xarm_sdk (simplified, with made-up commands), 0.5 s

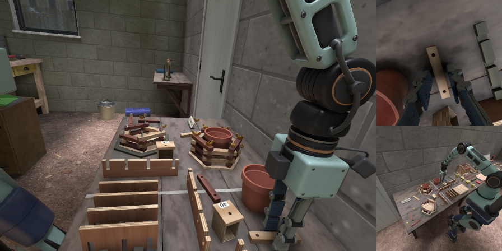R 609 -31 29, 0 0 -100, -11 -99 0, 30. Base. Camera 379 -252 334, 16 91 -38, 99 -14 8
arm.set_servo_cartesian([608.6, -30.6, 28.8, 180.0, -0.1, -6.1])
arm.set_gripper_position(183)
base.move(0.0, 0.0, 0.0)

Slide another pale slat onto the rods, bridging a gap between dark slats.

arm.set_servo_cartesian([609.4, -30.8, 25.5, 180.0, -0.2, -6.1])
arm.set_gripper_position(54)
base.move(-0.1, 0.1, 0.0)
